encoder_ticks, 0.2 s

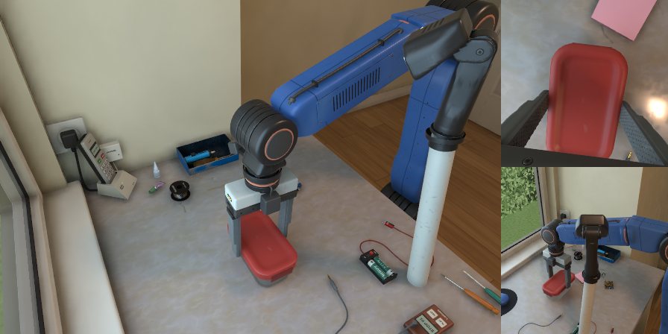R joints -95 3 102 0 75 97, 223 486 812, 0 -1 -100, -4 -100 1, 98. Camera -206 752 1418, 68 -38 -63, -48 -88 1
967,2085,3206,2046,2906,3157,98

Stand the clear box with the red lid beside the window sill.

967,2084,3205,2046,2907,3157,94
